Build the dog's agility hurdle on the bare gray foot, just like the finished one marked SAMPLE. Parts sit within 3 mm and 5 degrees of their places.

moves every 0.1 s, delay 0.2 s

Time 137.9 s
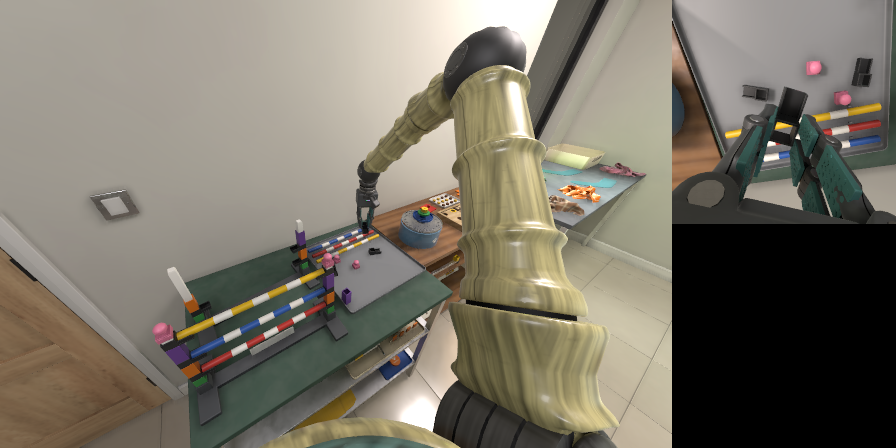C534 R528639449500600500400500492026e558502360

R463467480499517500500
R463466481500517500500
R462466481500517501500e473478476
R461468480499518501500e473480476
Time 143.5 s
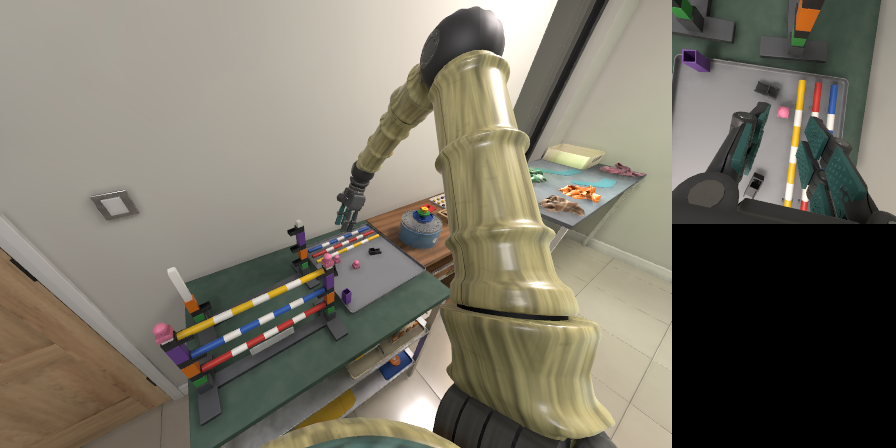C534 R508637438470595487460500592041e547499359

R536533514498506507500e542535516
R536532514498506508500
R536532513498506508500
R534532513498506507500
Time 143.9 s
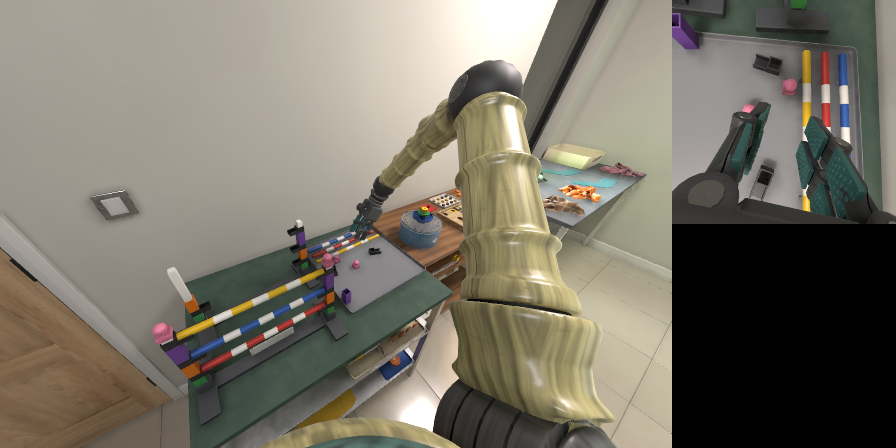C534 R524652444458590486469500595041e567514367

R528531511499505506500
R518526507500503504500
R510519503500502502500
R503510500
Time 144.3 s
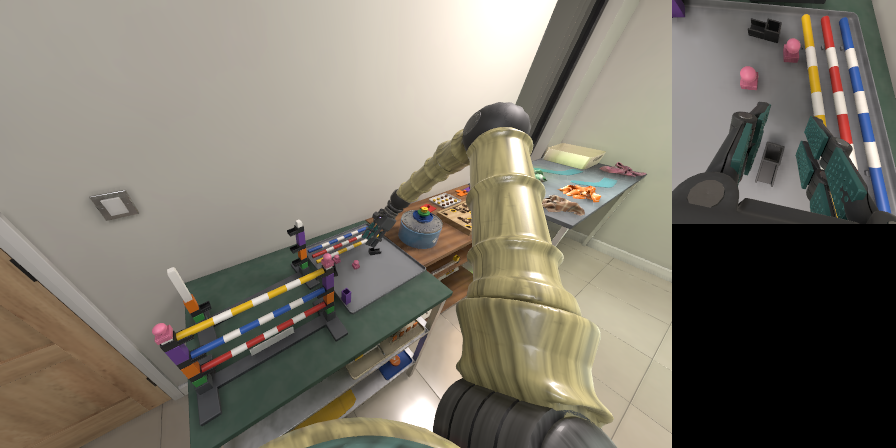C534 R538666449448585487476500597041e581530371

R499504499
hold
hold
hold
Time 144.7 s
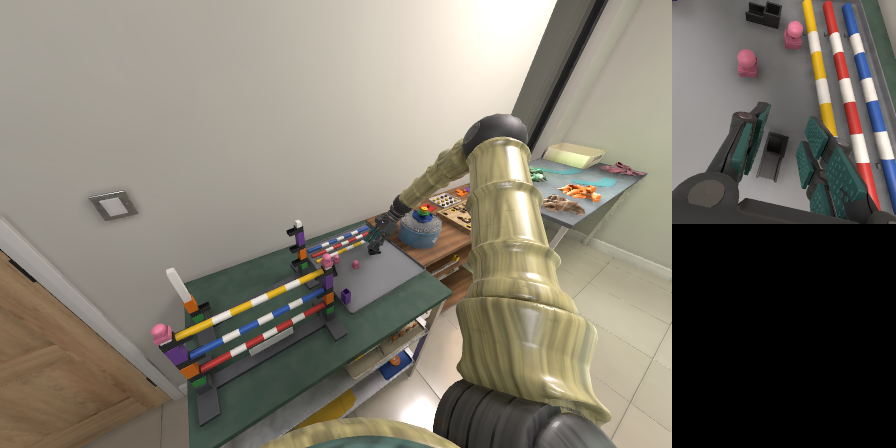C534 R539671450447584488477500597041e583536373

R501505499
R501511499
R500515499
R499514499
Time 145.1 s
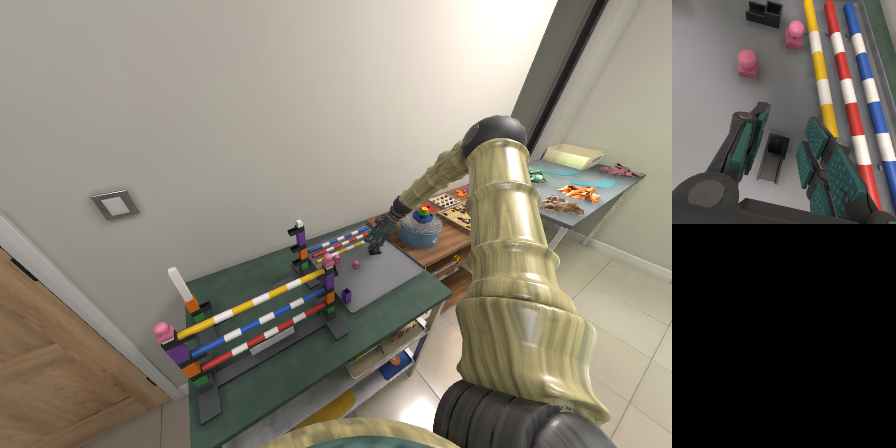C534 R540671450447584488477500597041e584537374

R499512499
R499507499
R500504499
hold
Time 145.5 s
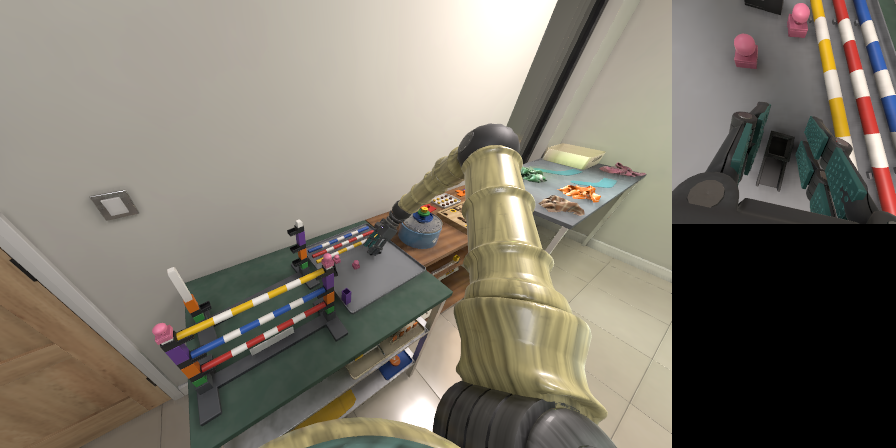C534 R539678450447584488477500597041e584541375

hold
R499498499500500500480
hold
hold
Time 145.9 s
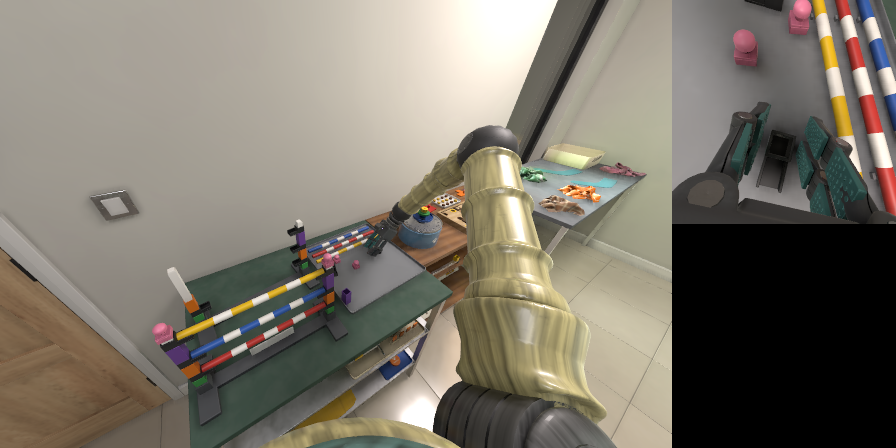C534 R539679450447584488477500597041e584542376

hold
hold
R500500500500500500493
hold
hold
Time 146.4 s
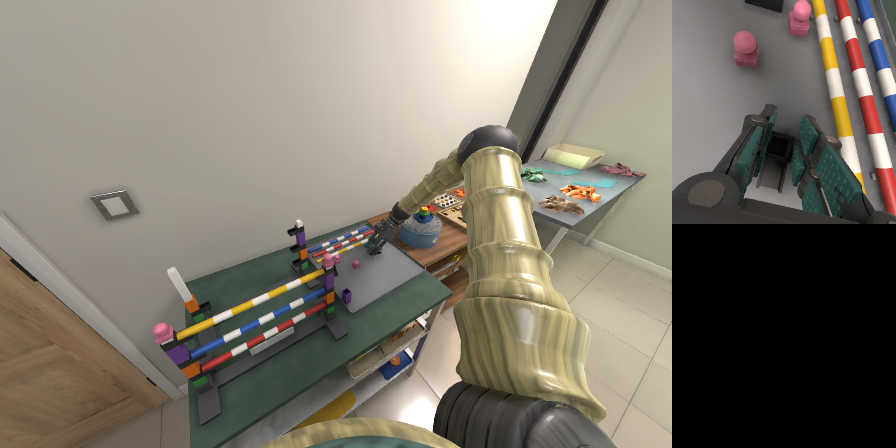C534 R539679450447584488477500597026e584542376

R499490499
R498480498
R490471491
R480468483500499500500
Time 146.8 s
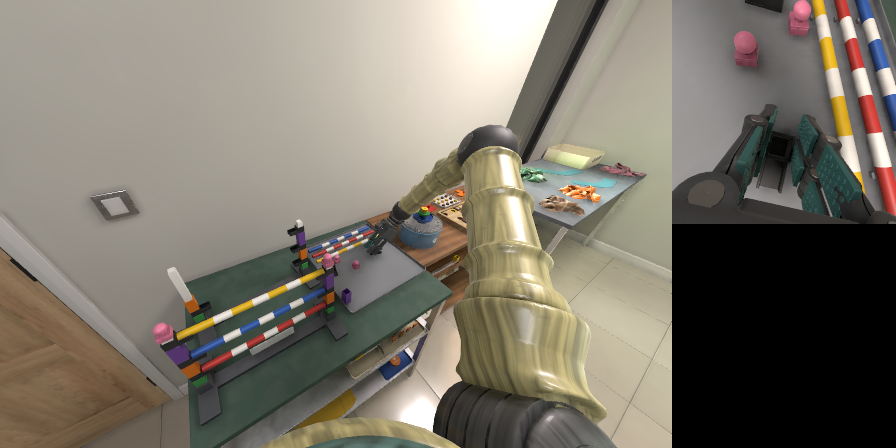C534 R540678449447584488478500597026e584541375

R470471475500498499500
R463475469500497500500
R461479467500497500500e491473489
R461481467500497500500e490476490
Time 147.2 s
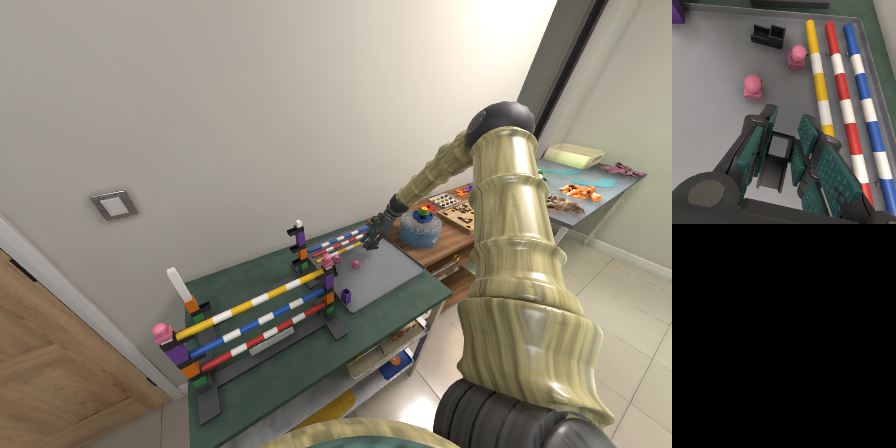C534 R534667445447584488477499597026e582528370

R461483467499497500500
R460483467499497500500
R460483467500497500500
R460482467500497500500
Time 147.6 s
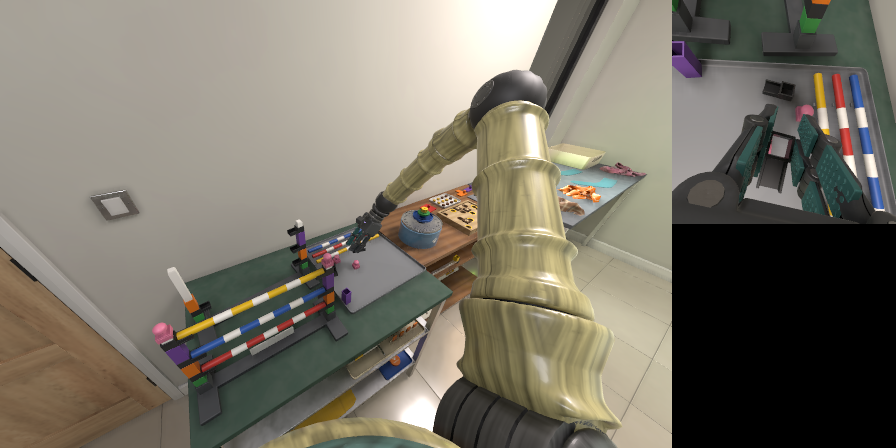C534 R515657428448584486472499596026e577516366

R461482468500497500500
R461482468499497500500
R459482468499497501500
R459481469500497501500
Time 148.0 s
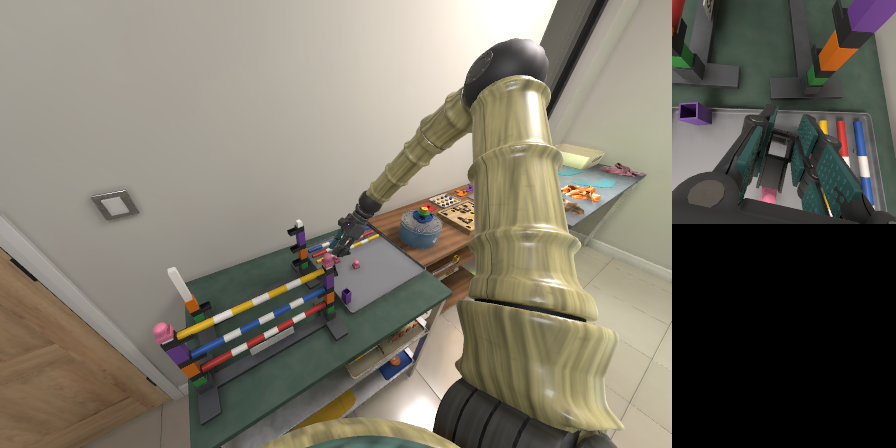C534 R497649414449585484468499595026e569506361

R459481469500497500500e481484490
R459481470500497500500
R458481471500496500500
R457481473499496500500
